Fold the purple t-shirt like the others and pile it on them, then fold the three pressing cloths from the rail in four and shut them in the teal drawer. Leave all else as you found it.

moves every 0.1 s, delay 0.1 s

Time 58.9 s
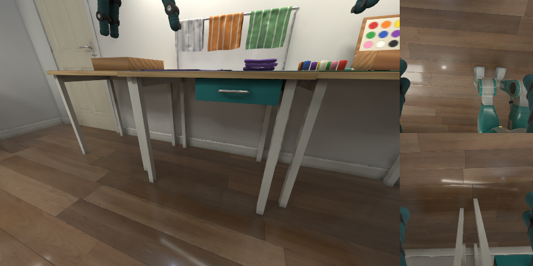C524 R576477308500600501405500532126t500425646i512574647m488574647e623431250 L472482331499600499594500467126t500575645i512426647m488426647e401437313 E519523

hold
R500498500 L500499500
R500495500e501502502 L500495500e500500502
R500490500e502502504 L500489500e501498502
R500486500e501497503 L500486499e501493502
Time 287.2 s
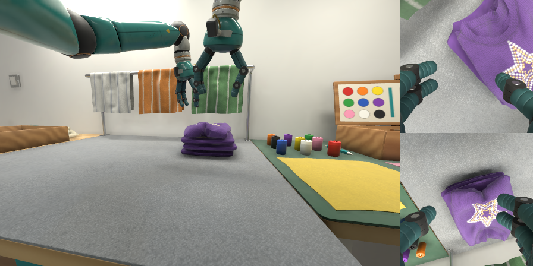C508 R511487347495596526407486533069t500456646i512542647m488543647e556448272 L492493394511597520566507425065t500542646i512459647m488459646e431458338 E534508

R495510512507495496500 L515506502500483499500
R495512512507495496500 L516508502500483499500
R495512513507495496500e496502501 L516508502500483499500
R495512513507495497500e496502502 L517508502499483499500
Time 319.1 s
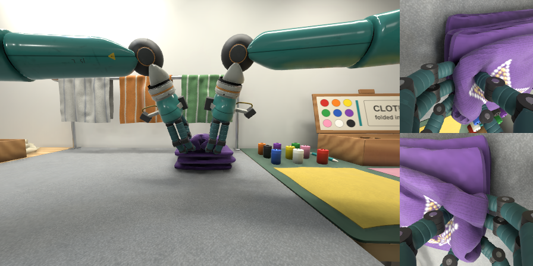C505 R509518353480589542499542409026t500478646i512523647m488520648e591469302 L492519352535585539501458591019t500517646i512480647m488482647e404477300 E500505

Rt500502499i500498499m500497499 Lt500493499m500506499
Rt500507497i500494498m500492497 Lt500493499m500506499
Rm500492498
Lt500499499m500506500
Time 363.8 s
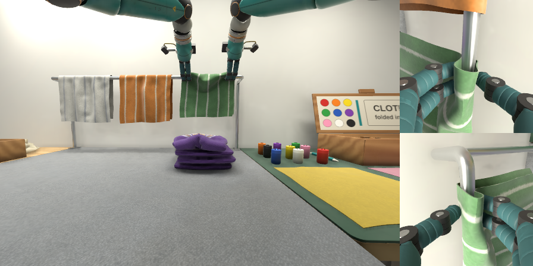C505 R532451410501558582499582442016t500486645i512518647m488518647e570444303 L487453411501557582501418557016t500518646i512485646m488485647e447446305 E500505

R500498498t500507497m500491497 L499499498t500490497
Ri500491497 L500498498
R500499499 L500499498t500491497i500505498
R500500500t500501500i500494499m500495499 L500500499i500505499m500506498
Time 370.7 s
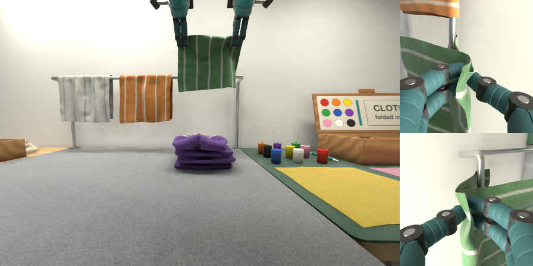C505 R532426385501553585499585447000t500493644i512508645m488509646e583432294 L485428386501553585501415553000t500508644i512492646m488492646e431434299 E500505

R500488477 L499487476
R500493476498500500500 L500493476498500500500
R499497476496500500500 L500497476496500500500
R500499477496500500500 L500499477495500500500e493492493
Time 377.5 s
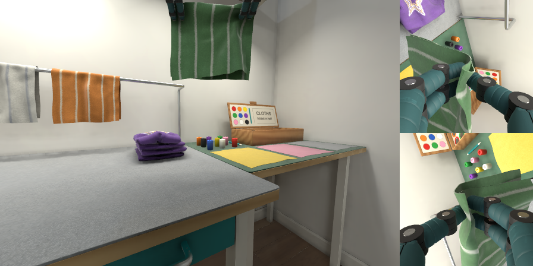C505 R532425356501564577499577436000t500493644i512508645m488509646e591427288 L485427357501564577501423564000t500508644i512492646m488492646e423428294 E500505

hold
hold
hold
hold
hold
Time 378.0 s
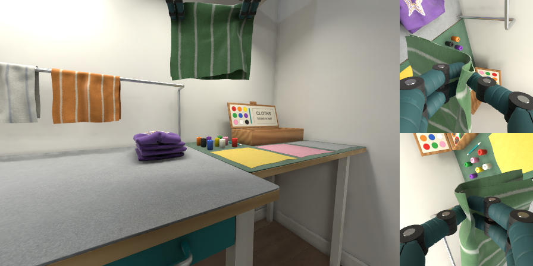C505 R532425356501564577499577436000t500493644i512508645m488509646e591427288 L485427357501564577501423564000t500508644i512492646m488492646e423428294 E500505

hold
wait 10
R501505497499503500500 L501505502499503500500
R502511494498507500500 L502510505498506500500
R502514493497508500500 L502514506497508500500
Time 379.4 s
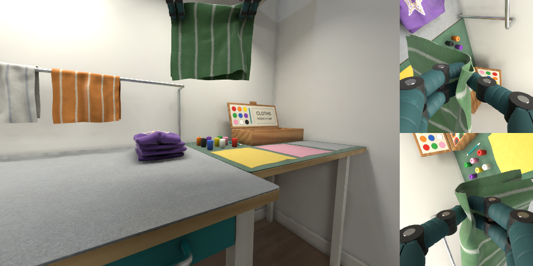C505 R533427356503565576497576435000t500493644i512508645m488509646e591427288 L485428358504565576503424565000t500508644i512492646m488492646e422429295 E500505

R502514493497509500500 L503514506497509501500
R502515492496509500500 L504515507497509501500
R502516492496510500500 L504515507497510500500
R502517491496511501500 L504518508496511501500
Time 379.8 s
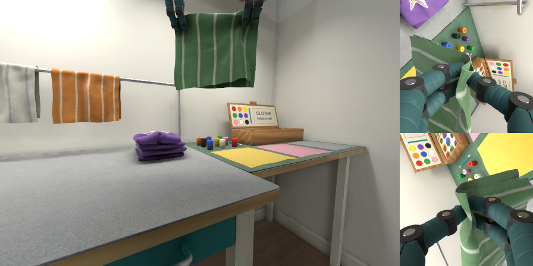C505 R534433352513569572488573432000t500493644i512508645m488509646e589428289 L487435361513569572512427567000t500508644i512492646m488492646e420434297 E500505

R500519490496511501500e496497500 L505519508496511501500
R500520489495512501500e496493497 L507520509496512501500
R501520489495513502500e496492496 L508521509496513501500
R501522489495513502500e495493497 L509523509495513502500
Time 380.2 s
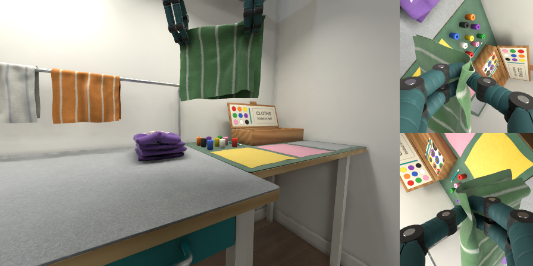C505 R534442348524573564475568431000t500493644i512508645m488509646e587426289 L490443364524573564525432569000t500508644i512492646m488492646e419440299 E500505

R500523489495514502500e493497501 L509523509495513502500
R499523489496514502500e492498502 L510523509496514502500
R499525490495514503500e492497501 L510524510496514503500
R499524490495514503500e493499502 L511525509496514503500
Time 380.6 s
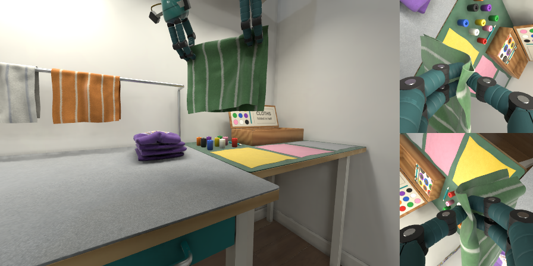C505 R534452342533578553459563434000t500493644i512508645m488509646e584424289 L494454368533578553541438566000t500508644i512492646m488492646e421445302 E500505

R498523490496514503500e492498502 L512524508496514503500
R497523490496513503500e492497501 L512523508496514503500
R497521491496513503500e494501503 L512521507497513503500
R498520492497512504500e495505505 L512521506497512504500
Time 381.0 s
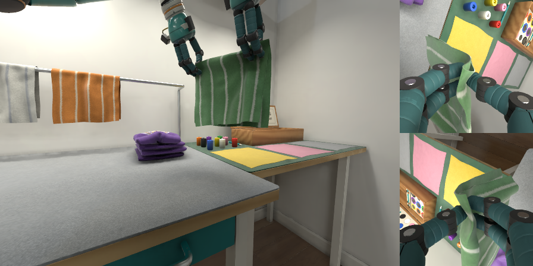C505 R534462338539583541443556440000t500493644i512508645m488509646e581424290 L500464371539583540557444560000t500508644i512492646m488492646e427450305 E500505

R497520493497512504500e496506506 L512520506497511504500
R497519494497511503500 L511518506498510503500
R497517495497510503500 L510516505498510503500
R497516495498509503500e497501501 L509517504498509503500
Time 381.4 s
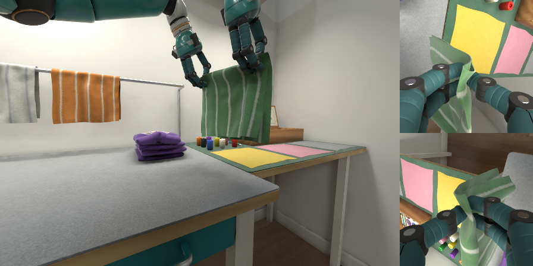C505 R533471335541586530430551449000t500493644i512508645m488509646e579427293 L505472373541586530569449551000t500508644i512492646m488492646e435453307 E500505

R498515496498508503500e496496498 L509515503499509503500
R498513496498508503500e497498499 L509513502499508503500
R497512496499508503500 L508512503499507502500
R499508498 L505508502499504501500
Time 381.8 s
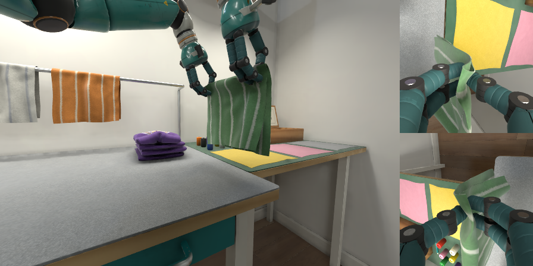C505 R531477333541589522422546457000t500493643i512508645m488509646e578426293 L509478374541589523578454543000t500508644i512492646m488492646e441454308 E500505

hold
hold
hold
hold
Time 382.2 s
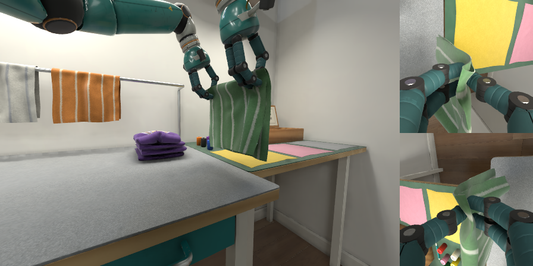C505 R531479332540589521421546459000t500493643i512508645m488509646e578426293 L509480374541589521579454541000t500508644i512492646m488492646e442454308 E500505

R500500500
L500500501
hold
hold
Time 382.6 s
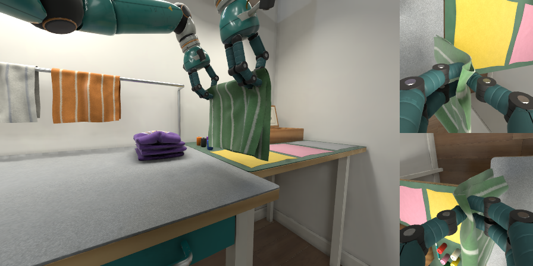C505 R531479332540589521421546459000t500493643i512508645m488509646e578426293 L509480375541589521579454541000t500508644i512492646m488492646e442454308 E500505

hold
hold
hold
hold
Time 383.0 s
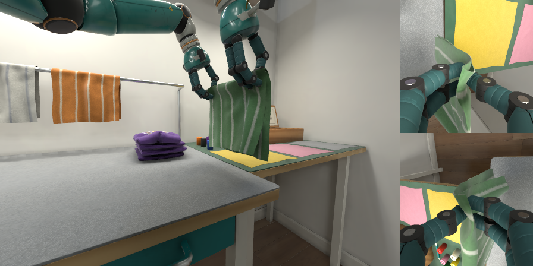C505 R531479332540589521421546459000t500493643i512508645m488509646e578426293 L509480375541589521579454541000t500508644i512492646m488492646e442454308 E500505

hold
hold
hold
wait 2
R498506499 L498506499
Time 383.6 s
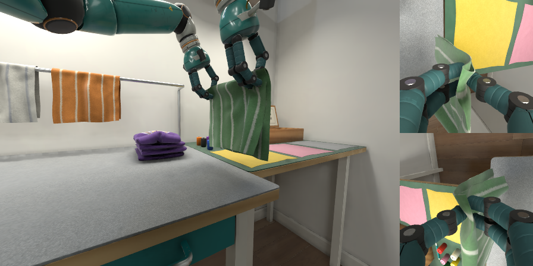C505 R531479332540589521421546459000t500493643i512508645m488509646e578426293 L509480375541589521579454541000t500508644i512492646m488492646e442454308 E500505

R496512498 L497512498
R495516497 L495516499
R495516497 L495516498500501500500
R496517497 L495517497
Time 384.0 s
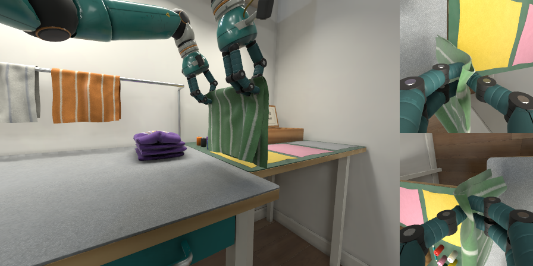C505 R529485331540589521421546459000t500493643i512508645m488509646e577429295 L508486374541589521579454541000t500508644i512492646m488492646e438458308 E500505

R495518497 L495517498
R493517496 L493517497
R490516495500500499500 L489516495500500499500
R487515493 L486515493
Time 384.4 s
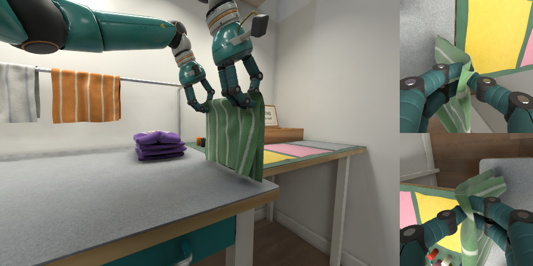C505 R526492330541589521421546459000t500493643i512508645m488509646e574432297 L504493372541589521579454541000t500508644i512492646m488492646e431463308 E500505

R483515492501500499500e483502505 L483515492501500499500
R482516491501500499500e480501504 L482515491501500498500
R481516490501500498500 L481516490
R480517489 L480518490500500499500
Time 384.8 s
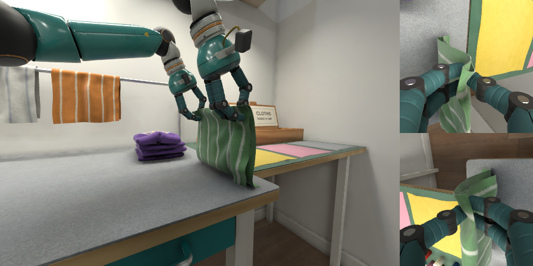C505 R519499326543588522422548460000t500493643i512508645m488509646e566433299 L497500368543588522578452540000t500508644i512492646m488492646e420469306 E500505

R480517490501500499500 L480517490501500498500
R481518490501500499500 L480518490
R481518490500500498500 L480518490500500498500
R481518490500500498500 L481519491501500498500
